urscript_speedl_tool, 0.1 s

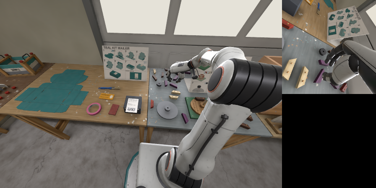R 276 535 614, 12 97 21, -88 1 48, 33, tips 21 39 177, 34 93 178, 9 94 178, -14 57 93, -31 55 85. Base. Camera 634, 0 76 65, 100 0 0

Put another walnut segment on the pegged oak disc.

speedl(in_tool([-0.071, 0.213, 0.038, -0.25, -0.05, -1.01]), a=5)
rq_move(193)
set_thumb([0.000, 0.000, 0.000])
set_index([0.000, 0.000, 0.000])
set_middle([0.000, 0.000, 0.000])
set_ring([0.000, 0.000, 0.000])
set_little([0.000, 0.000, 0.000])
set_base([0.000, 0.000, 0.00])
